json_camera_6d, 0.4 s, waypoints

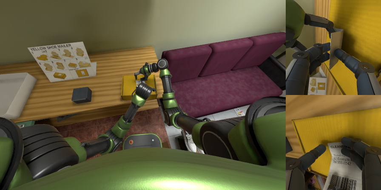R -32 -134 807, -47 36 80, 88 20 43, 29, tips 0 -23 145, 12 23 147, -12 22 147. L -9 -80 748, -10 -53 85, 9 84 53, 4, tips 0 10 146, 12 -10 147, -12 -13 147. Base. Camera 775, 0 -45 -89
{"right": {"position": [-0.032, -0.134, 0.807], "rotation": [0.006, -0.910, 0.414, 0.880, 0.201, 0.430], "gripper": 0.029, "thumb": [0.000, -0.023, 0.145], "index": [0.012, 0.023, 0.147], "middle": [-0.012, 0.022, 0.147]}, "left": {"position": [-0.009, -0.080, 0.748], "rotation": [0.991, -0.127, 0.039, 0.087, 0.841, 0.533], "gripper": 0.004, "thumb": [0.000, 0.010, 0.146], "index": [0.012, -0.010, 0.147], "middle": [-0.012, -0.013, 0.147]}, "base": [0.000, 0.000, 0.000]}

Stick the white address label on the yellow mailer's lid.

{"right": {"position": [-0.024, -0.165, 0.813], "rotation": [0.023, -0.910, 0.414, 0.880, 0.214, 0.423], "gripper": 0.040, "thumb": [0.000, -0.024, 0.145], "index": [0.012, 0.026, 0.148], "middle": [-0.012, 0.039, 0.150]}, "left": {"position": [-0.009, -0.074, 0.751], "rotation": [0.986, -0.148, 0.079, 0.084, 0.843, 0.532], "gripper": 0.000, "thumb": [0.000, 0.004, 0.145], "index": [0.012, -0.006, 0.146], "middle": [-0.012, -0.005, 0.146]}, "base": [0.000, 0.000, 0.000]}
